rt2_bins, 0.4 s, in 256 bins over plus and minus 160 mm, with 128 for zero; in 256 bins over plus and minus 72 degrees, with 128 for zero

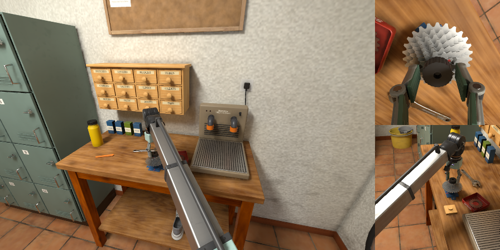R 732 534 104, 0 0 -100, -81 59 0, 49. Base. Camera 45 190 606, 89 20 -41, 22 -98 0

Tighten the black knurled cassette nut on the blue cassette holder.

0 128 128 128 128 128 205 111 128 128 128
